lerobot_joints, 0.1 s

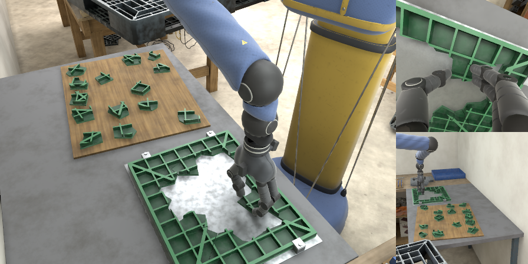R joints 82 7 -109 87 -69 -7 86, 701 138 30, -1 3 -100, 10 99 3, 42, tips 0 -34 176, 15 27 178, -15 33 179. Torso joints 873. Base. Camera 1216 430 754, -55 -52 -65, -68 73 0
{"j1.pos": 82.0, "j2.pos": 6.6, "j3.pos": -108.6, "j4.pos": 87.3, "j5.pos": -68.7, "j6.pos": -6.8, "j7.pos": 86.4, "grip.pos": 28, "thumb_x.pos": 0.0, "thumb_y.pos": -34.4, "thumb_z.pos": 176.5, "index_x.pos": 15.2, "index_y.pos": 26.9, "index_z.pos": 177.5, "middle_x.pos": -15.2, "middle_y.pos": 33.5, "middle_z.pos": 178.5, "t1.pos": 873.5, "forward.pos": 0.0, "left.pos": 0.0, "turn_left.pos": 0.0}

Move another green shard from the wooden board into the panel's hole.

{"j1.pos": 82.0, "j2.pos": 6.6, "j3.pos": -108.6, "j4.pos": 87.3, "j5.pos": -68.7, "j6.pos": -6.8, "j7.pos": 86.3, "grip.pos": 29, "thumb_x.pos": 0.0, "thumb_y.pos": -36.4, "thumb_z.pos": 176.5, "index_x.pos": 15.2, "index_y.pos": 28.9, "index_z.pos": 177.6, "middle_x.pos": -15.2, "middle_y.pos": 35.5, "middle_z.pos": 178.5, "t1.pos": 873.5, "forward.pos": 0.0, "left.pos": 0.0, "turn_left.pos": 0.0}
